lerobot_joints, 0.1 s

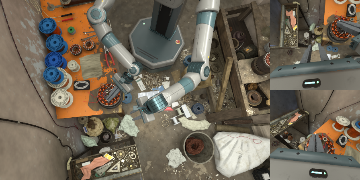R joints 84 -2 -100 72 -147 85 -80, 817 54 848, 78 -24 -58, -30 -95 0, 4. L joints 67 27 -40 70 -120 90 -14, 827 235 880, 35 -29 -89, -64 -77 0, 30. Torso joints 597. Camera 892 283 1897, -19 -12 -97, -52 85 0
{"right_j1.pos": 84.4, "right_j2.pos": -1.7, "right_j3.pos": -99.9, "right_j4.pos": 72.3, "right_j5.pos": -147.4, "right_j6.pos": 85.4, "right_j7.pos": -79.6, "right_grip.pos": 3, "left_j1.pos": 67.1, "left_j2.pos": 27.0, "left_j3.pos": -39.8, "left_j4.pos": 69.7, "left_j5.pos": -119.6, "left_j6.pos": 89.7, "left_j7.pos": -13.6, "left_grip.pos": 24, "t1.pos": 597.0}

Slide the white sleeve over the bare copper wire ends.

{"right_j1.pos": 83.7, "right_j2.pos": -1.8, "right_j3.pos": -100.0, "right_j4.pos": 71.5, "right_j5.pos": -146.8, "right_j6.pos": 84.5, "right_j7.pos": -80.0, "right_grip.pos": 0, "left_j1.pos": 67.2, "left_j2.pos": 26.9, "left_j3.pos": -39.8, "left_j4.pos": 69.5, "left_j5.pos": -119.6, "left_j6.pos": 89.6, "left_j7.pos": -13.7, "left_grip.pos": 24, "t1.pos": 596.5}
